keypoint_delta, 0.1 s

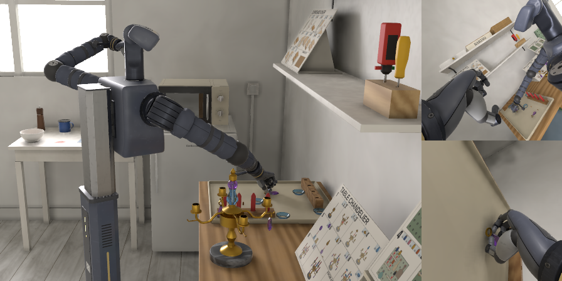R 289 821 2074, 47 87 -15, 31 0 95, 1, tips 17 34 106, 19 57 107, 6 44 67, -10 41 60, -22 40 54. L -335 222 2211, 56 77 -31, -66 64 39, 33, tips 15 -14 110, 15 -80 110, 7 -44 74, -9 -40 66, -21 -39 60. Base. Camera 829, 0 26 97, 100 -1 0

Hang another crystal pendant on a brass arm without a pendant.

R500489500502500504499500496t500503499i500497499m500500499r500500500l500500501 L500500500504497498498503502i500500500m500500500r500500499l500500500 B500500500
